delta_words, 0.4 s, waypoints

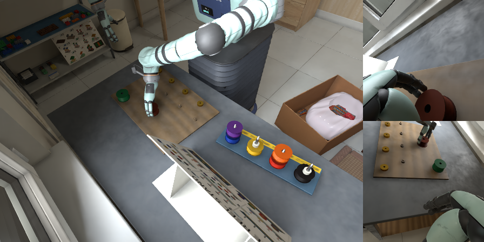R -364 599 1020, 30 89 33, 2 34 -94, 81, tips 13 -10 103, 18 89 104, 3 90 105. L -177 723 625, 0 100 0, 5 0 100, 66, tips 12 0 105, 20 -79 106, 5 -79 105. Base. Camera 1500, -6 80 60, 100 7 0

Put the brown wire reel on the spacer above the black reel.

R right 0t500500500i500500500m500500500 L down 2 close 12t500492500i500508500m500508500
